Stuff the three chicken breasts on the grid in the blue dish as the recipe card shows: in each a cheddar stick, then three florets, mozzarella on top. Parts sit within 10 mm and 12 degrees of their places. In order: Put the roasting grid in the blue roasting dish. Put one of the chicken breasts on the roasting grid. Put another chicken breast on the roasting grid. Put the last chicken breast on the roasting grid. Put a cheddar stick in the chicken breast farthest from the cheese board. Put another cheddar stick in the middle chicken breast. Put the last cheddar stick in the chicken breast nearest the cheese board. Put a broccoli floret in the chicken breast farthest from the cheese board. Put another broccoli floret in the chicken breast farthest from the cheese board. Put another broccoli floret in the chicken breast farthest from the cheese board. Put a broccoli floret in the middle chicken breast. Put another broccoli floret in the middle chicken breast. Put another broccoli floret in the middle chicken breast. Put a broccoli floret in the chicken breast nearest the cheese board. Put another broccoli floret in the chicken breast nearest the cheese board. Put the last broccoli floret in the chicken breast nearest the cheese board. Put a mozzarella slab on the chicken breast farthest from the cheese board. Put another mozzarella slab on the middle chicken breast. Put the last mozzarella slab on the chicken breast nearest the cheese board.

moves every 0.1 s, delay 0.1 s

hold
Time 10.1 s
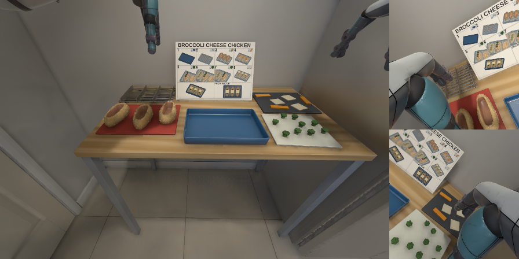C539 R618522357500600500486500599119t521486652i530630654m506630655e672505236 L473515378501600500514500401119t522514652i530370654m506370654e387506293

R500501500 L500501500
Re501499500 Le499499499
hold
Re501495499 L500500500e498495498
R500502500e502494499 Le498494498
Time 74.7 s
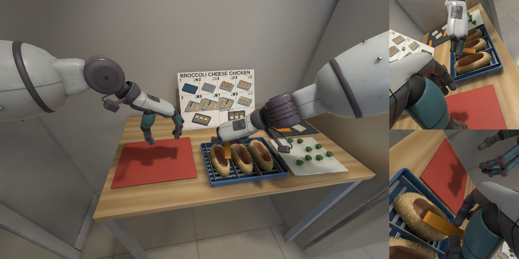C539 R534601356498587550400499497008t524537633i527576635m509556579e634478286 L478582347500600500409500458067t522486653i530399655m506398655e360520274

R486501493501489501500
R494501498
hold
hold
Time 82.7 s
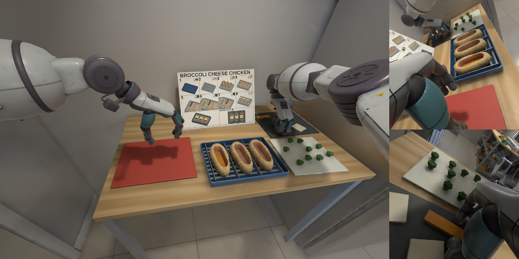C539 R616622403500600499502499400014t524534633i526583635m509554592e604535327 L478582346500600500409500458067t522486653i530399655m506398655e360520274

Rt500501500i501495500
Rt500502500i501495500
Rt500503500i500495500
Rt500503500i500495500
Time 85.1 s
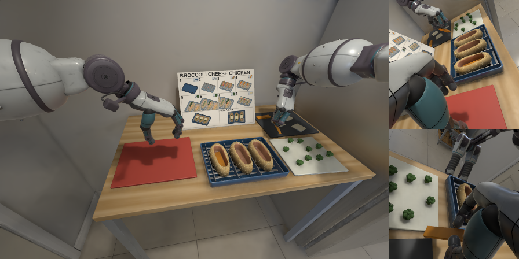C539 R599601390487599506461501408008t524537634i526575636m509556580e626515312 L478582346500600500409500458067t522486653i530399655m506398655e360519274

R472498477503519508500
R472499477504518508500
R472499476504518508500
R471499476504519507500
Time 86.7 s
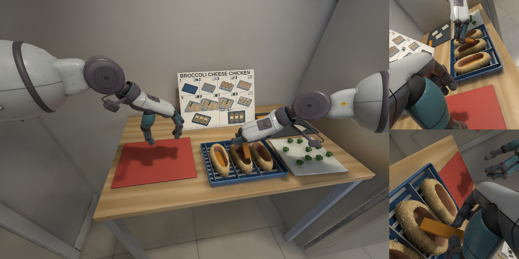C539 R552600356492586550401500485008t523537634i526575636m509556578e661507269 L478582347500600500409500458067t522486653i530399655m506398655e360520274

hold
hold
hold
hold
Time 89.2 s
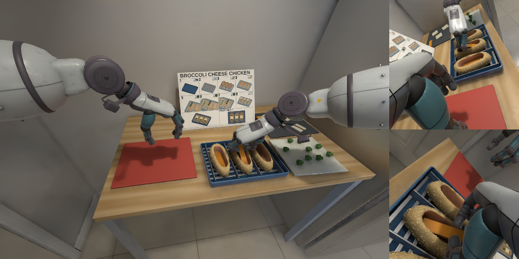C539 R552610355494597525401497488008t524537634i526574636m509556578e654508280 L478582347500600500409500458067t522486653i530399655m506398655e360520274

Rt500499500i500502500
Rt500498500i499505500m500499504
Rt500495499i499508499m500498508
Rt500496499m500499511
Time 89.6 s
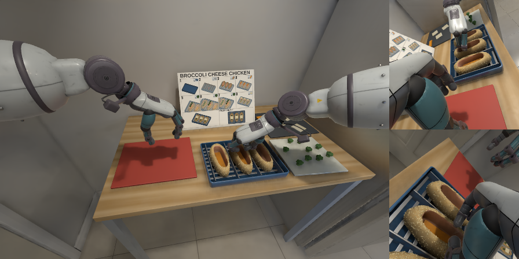C539 R552610355494597525401497488010t524535634i526577636m509555579e654508280 L478582347500600500409500458067t522486653i530399655m506398655e360520274

Rt501499499
Rm500501506
R500494500e502500497
R500484500m500500503e503498494
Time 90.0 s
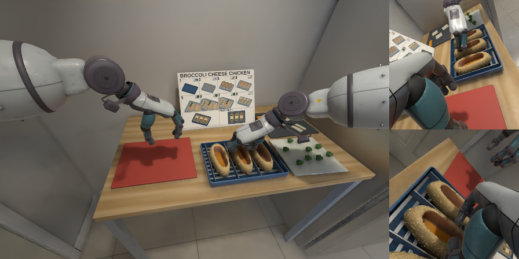C539 R552610355494597525401497488016t524533633i526583635m509554590e654508280 L478582347500600500409500458067t522486653i530399655m506398655e360520274

R503476505500503500500
R509472513499508500500
R516477523497513500500
R522487531496516500500
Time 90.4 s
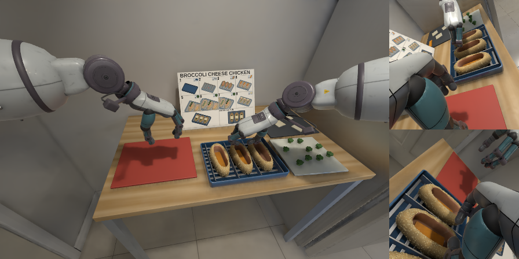C539 R553601358495597525400497493015t525533633i526583635m509554593e655505277 L478582346500600500409500458067t522486653i530399655m506398655e360520274

R526495537497517500500
R528499538497518500500e494493505
R527500538497518500500e493493507
R527501537497518500500e491492509
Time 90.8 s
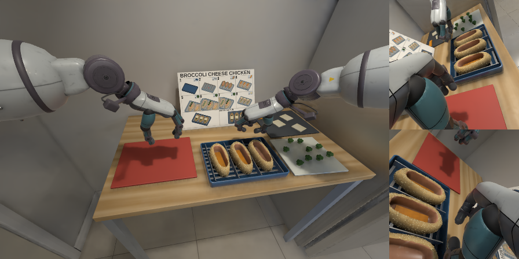C539 R562598370500598521401496514015t525533633i526583635m509554593e653501278 L478582346500600500409500458067t522486653i530399655m506398655e360520274

R527501537498518500500e489491510
R527501537498518500500e488491511
R528501538498518500500e487492512
R528501538498519501500
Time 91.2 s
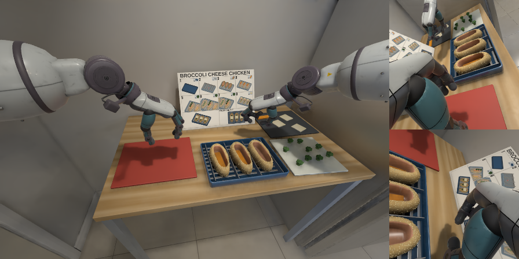C539 R576598387504599515410497543015t525533633i526583635m509554593e649498282 L478582346500600500409500458067t522486653i530399655m506398655e360520274

R528502537498519501500
R527500537498518501500
R527501537498518501500
R527501538498518502500
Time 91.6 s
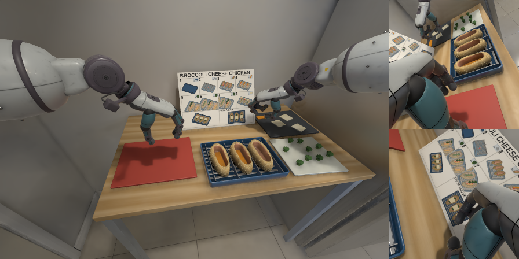C539 R586599401505599510422498563015t525533633i526583635m509554593e643495288 L478582346500600500409500458067t522486653i530399655m506398655e360520274

R527503538499518502500
R528507537499518502500e483505520
R527510536499518502500e482508521
R526514536499518502500e480511523
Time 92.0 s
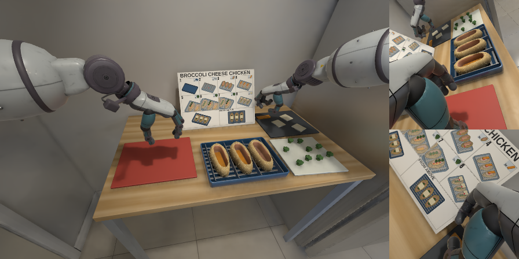C539 R599600418503600504444498583015t525533633i526583635m509554593e636497297 L478582346500600500409500458067t522486653i530399655m506398655e360520274

R525518533499518501500e480513523
R523519530500517501500e480513522
R519519525500514501500
R513516518500510501500
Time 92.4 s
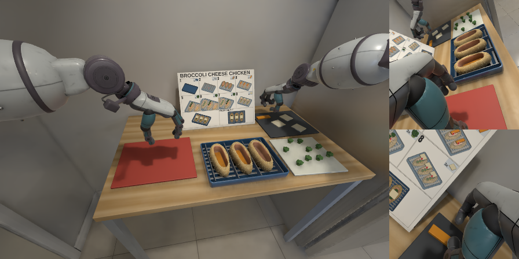C539 R610606432501600501467499595015t525533633i526583635m509554593e628503306 L478582347500600500409500458067t522486653i530399655m506398655e360520274

R507511511501507501500
R503505504501503500500
hold
hold
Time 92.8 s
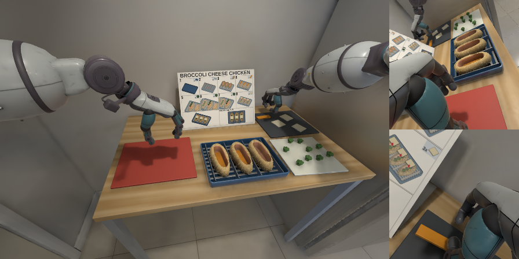C539 R614611437499600501478499597015t525533633i526583635m509554593e624507310 L478582346500600500409500458067t522486653i530399655m506398655e360520274

hold
R500501500
hold
R501502500
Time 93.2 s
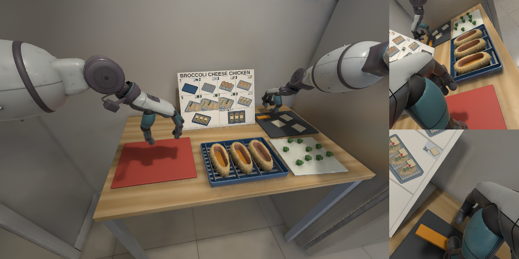C539 R614611437500600501477499597015t525533633i526583635m509554593e624506310 L478582347500600500409500458067t522486653i530399655m506398655e360520274

hold
hold
hold
R498497499t500498500i500502500
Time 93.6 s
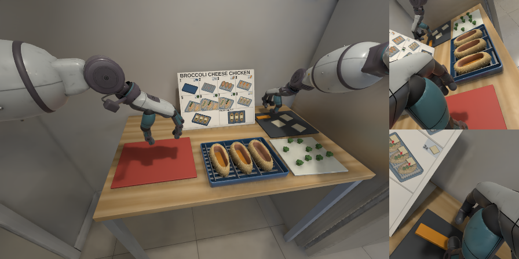C539 R614611437500600501477499597015t525533633i526583635m509554593e624507310 L478582346500600500409500458067t522486653i530399655m506398655e360520274

R495494497t500497500i500503500
R488496495
R483500492
R483502493
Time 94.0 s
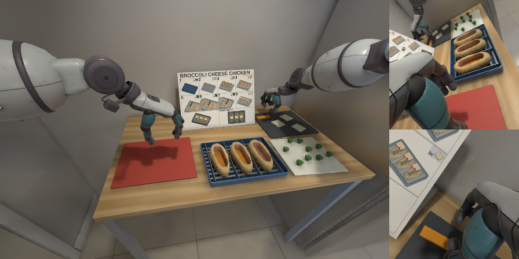C539 R611610436500600501477499597019t524531633i525586635m509554593e624504310 L478582347500600500409500458067t522486653i530399655m506398655e360520274

R487502494
hold
R498501499
hold
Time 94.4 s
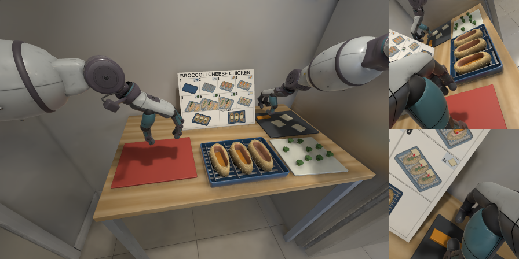C539 R607611434500600501478499597019t524530633i525586635m509554593e622500310 L478582347500600500409500458067t522486653i530399655m506398655e360520274

hold
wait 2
R500499500
R499499500
hold
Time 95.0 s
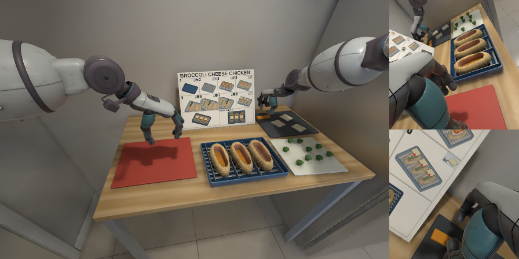C539 R606611433500600501477499597019t524530633i525586635m509554593e621500310 L478582346500600500409500458067t522486653i530399655m506398655e360520274

hold
hold
R498508500500501500500
R496517499
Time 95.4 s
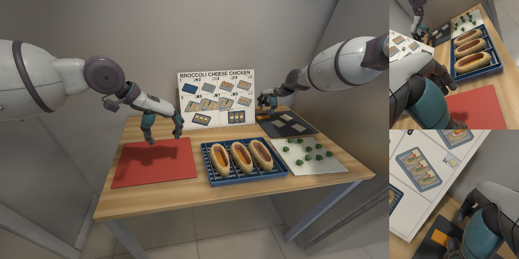C539 R606611434500600501478499597019t524530633i525586635m509554593e621500310 L478582347500600500409500458067t522486653i530399655m506398655e360520274

R495525499
R496526499
R498522499
R499515500
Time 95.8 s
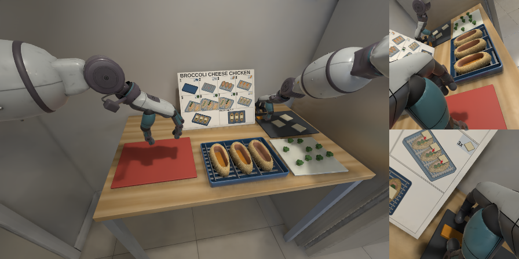C539 R604621433500600501478499598019t524530633i525586635m509554593e620504313 L478582346500600500409500458067t522486653i530399655m506398655e360520274

R500508500
hold
hold
hold
hold
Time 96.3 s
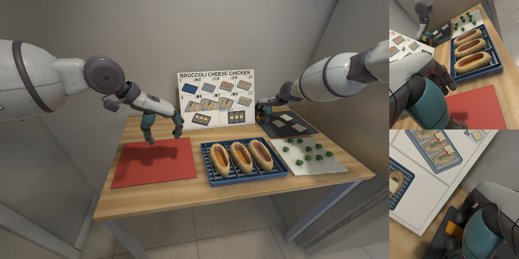C539 R604624433500600501478499598019t524530633i525586635m509554593e619507314 L478582346500600500409500458067t522486653i530399655m506398655e360520274

hold
R501500500
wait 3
R500501500
R500503500
R500504500
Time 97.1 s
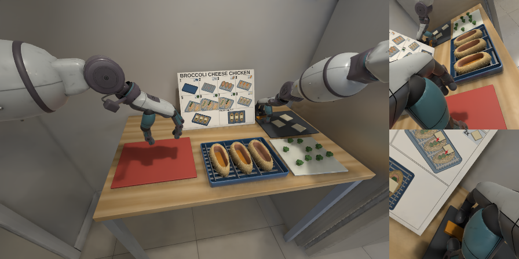C539 R604624433500600501478499598019t524530633i525586635m509554593e620507314 L478582347500600500409500458067t522486653i530399655m506398655e360520274

R500500500
Ri499501501
hold
hold
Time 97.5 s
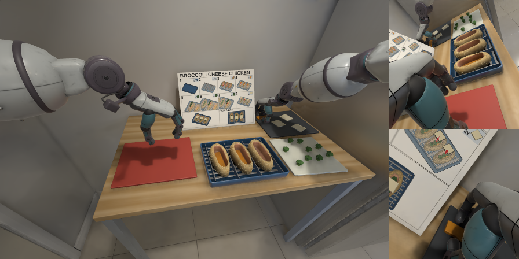C539 R604624433500600501478499598019t524530633i525586635m509554593e620507314 L478582347500600500409500458067t522486653i530399655m506398655e360520274

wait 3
R500501500
hold
hold
Rt500503501i501496500
Rt500504501i501495500
Rt500504500i501495500
Ri500495500
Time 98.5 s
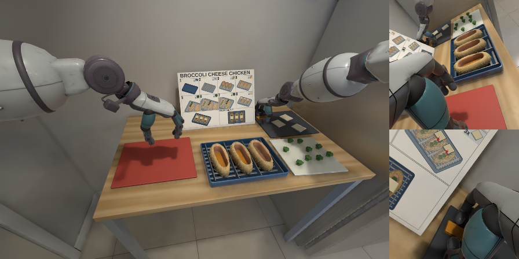C539 R604624433500600501478499598015t525533633i526583635m509554593e620507314 L478582347500600500409500458067t522486653i530399655m506398655e360520274

Ri500495500
Rt499502500i500495500
R500500500t500503500i501495500
Rt500503500i501495500
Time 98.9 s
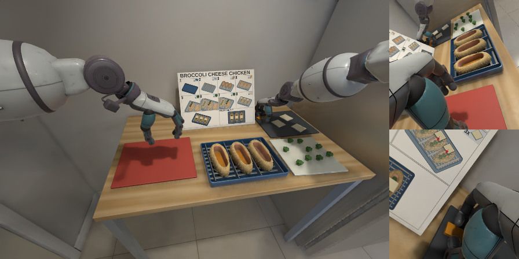C539 R604624433500600501478499598010t524535633i526577635m509554593e620507314 L478582347500600500409500458067t522486653i530399655m506398655e360520274

Rt500501499i500499499m500500499
Rt501504497i501496497m500500497
Rt501508496i501492495m500499496
Rt501509496m500500496
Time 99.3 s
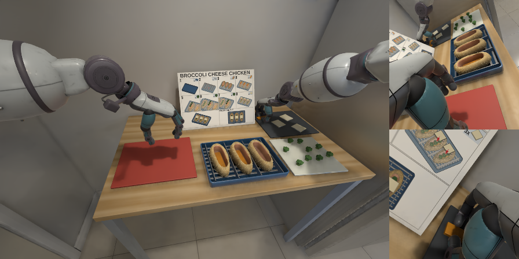C539 R604624433500600501478499598008t524537632i527576635m509554591e620507314 L478582346500600500409500458067t522486653i530399655m506398655e360520274

Rt501510497i502490496m500500496
Rm500500496
Rm500500496
R500499500m500500496
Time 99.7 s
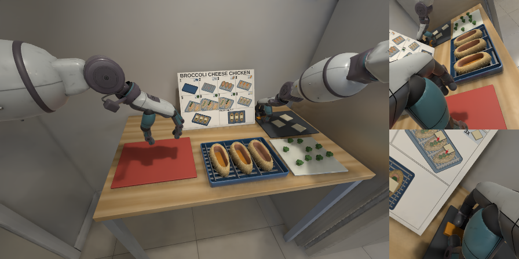C539 R604624433500600501478499598007t525537633i527576635m509554586e620507314 L478582347500600500409500458067t522486653i530399655m506398655e360520274

hold
Rm500500496
R500495500
R500488500
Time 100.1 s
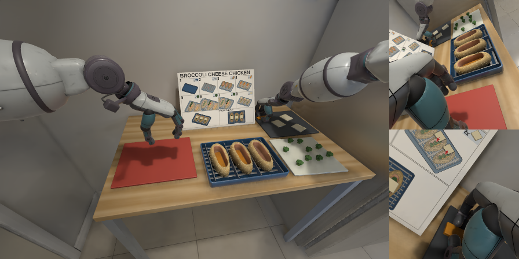C539 R604624433500600501478499598007t525537633i527576635m509554581e620507314 L478582346500600500409500458067t522486653i530399655m506398655e360520274

R500477500m500501498
R500466499
R500461496499496501500
R502463491498489503500
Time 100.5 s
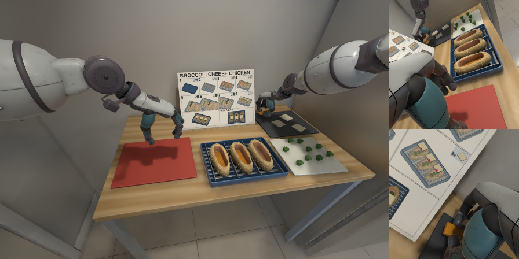C539 R604613433500600501478498597008t525537633i527576635m509555579e619501311 L478582346500600500409500458067t522486653i530399655m506398655e360520274

R503476482497485506500
R501490472497483507500
R496499466497482507500e539521475
R490500464497482506500e534521478
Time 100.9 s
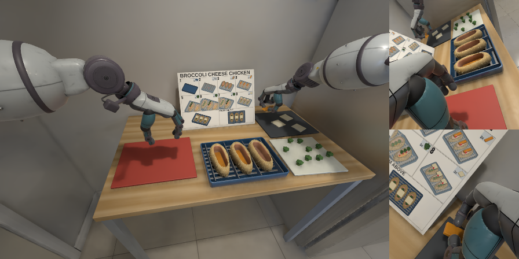C539 R603604424493600497457499590008t525537633i527576635m509555579e632502303 L478582346500600500409500458067t522486653i530399655m506398655e360520274

R488500464496482506500e525518484
R487500465495482506500e518515487
R487501465495482506500
R486500465494482506500
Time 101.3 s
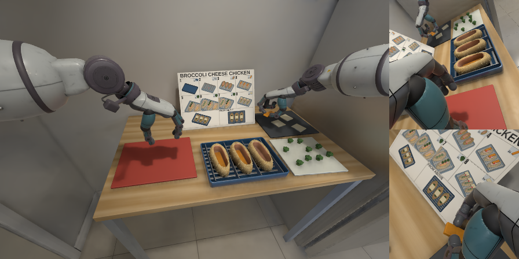C539 R598604409487599490436499577008t525537633i527576635m509555579e643508295 L478582346500600500409500458067t522486653i530399655m506398655e360520274

R486499466494481505500
R485500466494481505500
R485500466494482504500
R485500465493482504500
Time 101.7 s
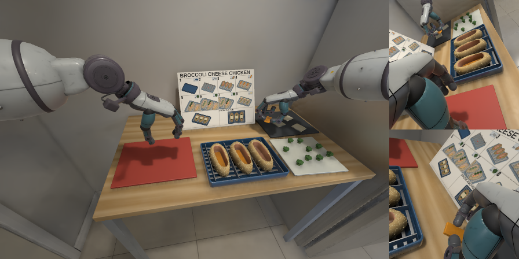C539 R592603394484597480418499557008t525537633i527576635m509555579e647511292 L478582346500600500409500458067t522486653i530399655m506398655e360520274

R485500466493482503500e500505502
R485500466492482503500
R485500466492482503500
R483500465492482502500
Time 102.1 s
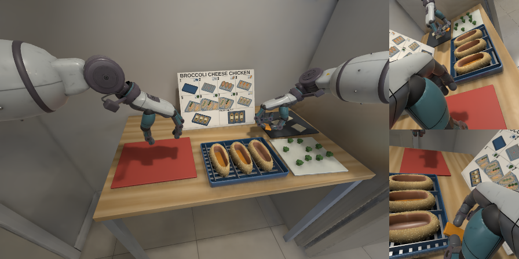C539 R586603379487594468406499534008t525537633i527576635m509555579e647513292 L478582347500600500409500458067t522486653i530399655m506398655e360520274

R483500465492482501500
R483500465493482501500
R484500466493482501500e493502509
R484500466492482500500
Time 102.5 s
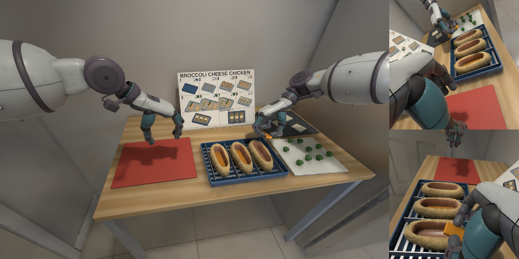C539 R580602364495590457400499509008t525537633i527576635m509555579e645512294 L478582346500600500409500458067t522486653i530399655m506398655e360520274

R486501470493484500500
R488500476494487500500
R492500484496492500500
hold
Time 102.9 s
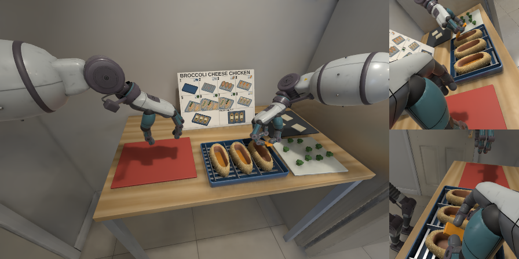C539 R575602352505586450401499488008t525537633i527576635m509555579e643511296 L478582347500600500409500458067t522486653i530399655m506398655e360520274

R500501499499499500500
hold
R500500500
R500504500
